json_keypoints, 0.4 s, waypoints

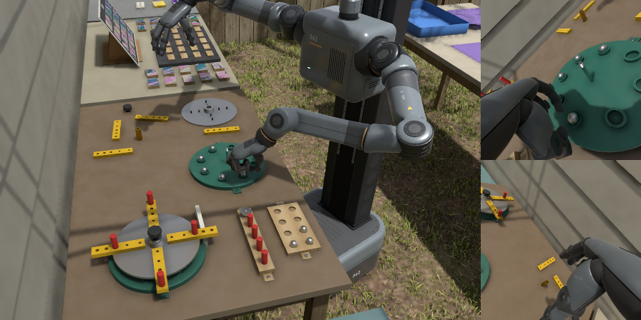R 549 -265 339, 0 0 -100, 100 0 0, 96, tips 17 -13 122, 29 106 123, 6 107 125, -18 107 121. L 534 89 43, 0 1 -100, -82 57 1, 13, tips 17 -26 107, 26 -66 109, 6 -44 68, -13 -41 61. Base. Camera 1182 963 871, -48 -66 -58, -81 59 0
{"right": {"points": [549.1, -264.8, 458.7, 491.0, -264.6, 338.7, 607.0, -264.8, 338.6], "thumb": [16.8, -12.7, 121.9], "index": [29.1, 106.0, 123.5], "middle": [5.6, 107.0, 124.6], "ring": [-18.0, 106.8, 121.1]}, "left": {"points": [533.8, 87.8, 163.5, 520.4, 98.4, 43.5, 547.2, 79.7, 43.4], "thumb": [16.8, -25.9, 107.1], "index": [25.7, -66.1, 109.1], "middle": [5.6, -44.0, 68.5], "ring": [-13.3, -41.1, 60.9]}, "base": [0.0, 0.0, 0.000]}

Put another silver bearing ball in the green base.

{"right": {"points": [548.6, -264.2, 459.0, 490.6, -264.1, 339.0, 606.6, -264.2, 339.0]}, "left": {"points": [537.3, 245.2, 175.2, 523.8, 255.6, 55.3, 550.5, 237.0, 55.1], "thumb": [17.3, -26.3, 107.1], "index": [25.2, -66.1, 109.0], "middle": [5.6, -43.8, 74.9], "ring": [-13.3, -40.1, 65.8]}}
